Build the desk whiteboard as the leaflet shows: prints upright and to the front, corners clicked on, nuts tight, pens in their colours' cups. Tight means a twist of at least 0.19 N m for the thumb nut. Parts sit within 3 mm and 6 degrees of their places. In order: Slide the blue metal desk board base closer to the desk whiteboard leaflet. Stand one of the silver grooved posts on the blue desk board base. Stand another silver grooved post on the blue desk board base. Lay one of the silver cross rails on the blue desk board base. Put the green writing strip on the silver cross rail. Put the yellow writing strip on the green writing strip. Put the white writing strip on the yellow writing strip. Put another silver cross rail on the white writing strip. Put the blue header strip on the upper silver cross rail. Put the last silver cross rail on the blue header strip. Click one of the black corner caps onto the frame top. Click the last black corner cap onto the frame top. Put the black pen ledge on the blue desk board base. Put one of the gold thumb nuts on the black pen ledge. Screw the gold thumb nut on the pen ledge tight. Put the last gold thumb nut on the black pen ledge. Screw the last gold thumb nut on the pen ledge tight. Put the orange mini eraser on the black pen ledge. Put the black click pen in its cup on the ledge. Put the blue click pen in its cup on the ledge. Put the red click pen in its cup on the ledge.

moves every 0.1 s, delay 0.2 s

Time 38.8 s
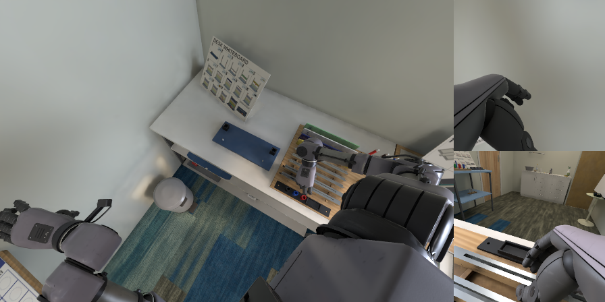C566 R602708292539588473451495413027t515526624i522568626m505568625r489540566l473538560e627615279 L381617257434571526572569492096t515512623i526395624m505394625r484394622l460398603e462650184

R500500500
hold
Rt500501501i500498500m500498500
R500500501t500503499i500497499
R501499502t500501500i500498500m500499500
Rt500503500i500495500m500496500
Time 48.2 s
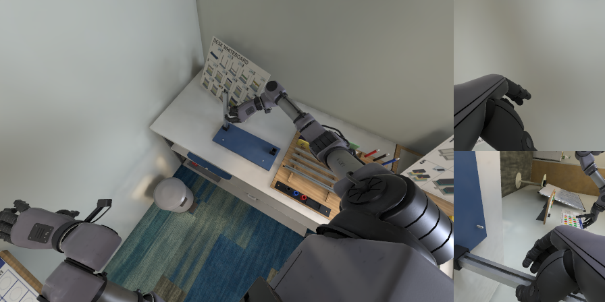C566 R504673376423548542453501412027t515526624i522568626m505568626r489540565l473538559e584627309 L381617257434571526572569492096t515512623i526395624m505394625r484394622l460398603e462650184

R544510470489496484500
R549515467487496480500
R549516467486497480500t500501500m500499500
R549515466486497479500t500501500m500499500
R549515465487498479500
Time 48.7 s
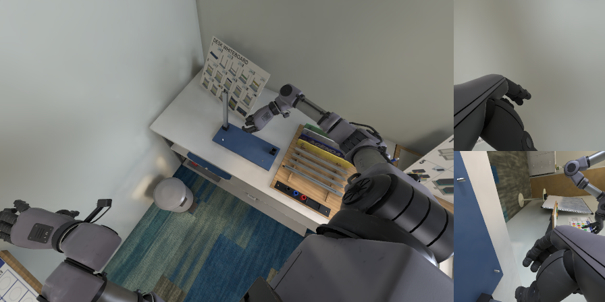C566 R530678359440576526457496410031t515524624i522569626m505570626r489540566l473538560e607616305 L381617257434571526572569492096t515512623i526395624m505394625r484394622l460398603e462650184

R549515465487498478500
R549514465487498478500
R549514464488498478500
R549514464488499478500i500499500
R549513463488499479500
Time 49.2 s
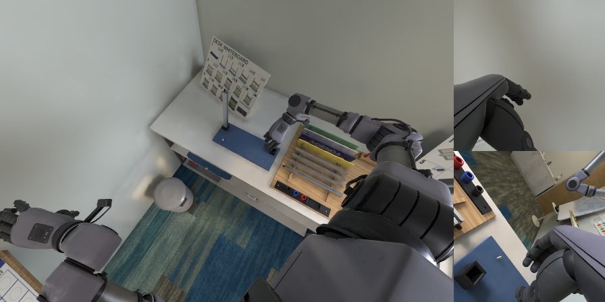C566 R557687339474596505458493410030t515525624i522569626m505569626r489540566l473538560e619605303 L381617257434571526572569492096t515512623i526395624m505394625r484394622l460398603e462650184

R548512463489500479500t500501500m500499500
R549511462489500479500
R548510463490500480500
R548510463491500480500
R549510462492501480500
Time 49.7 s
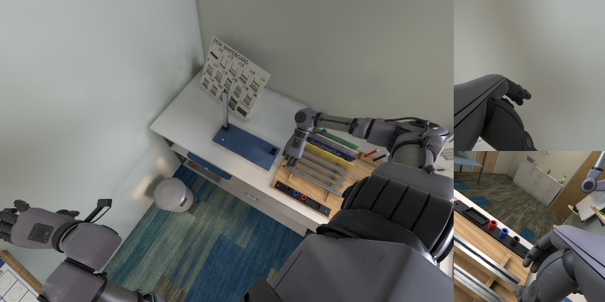C566 R584693319511598485455492411028t515525624i522568626m505568626r489540566l473538560e625598300 L381617257434571526572569492096t515512623i526395624m505394625r484394622l460398603e462650184

R545511464493501482500
R539513469494501484500
R524521480496501490500
R510528492
R501526498499500499500
